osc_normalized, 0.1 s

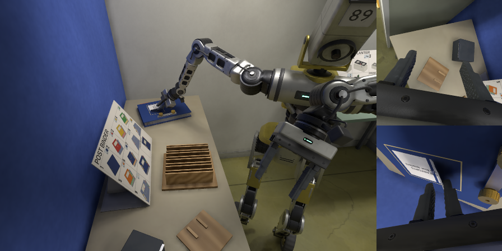R -90 -774 871, 10 -71 -69, 60 60 -53, 15. L 532 -84 1180, 60 -28 -75, -4 -95 32, 70. Base. Camera 864 -137 1540, -74 -34 -59, -40 92 -2

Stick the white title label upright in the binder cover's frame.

[-0.003, 0.027, 0.029, 0.000, 0.000, 0.000, 0.72, 0.000, 0.000, 0.000, 0.000, 0.000, 0.000, -0.27, 0.000, 0.000, 0.000]
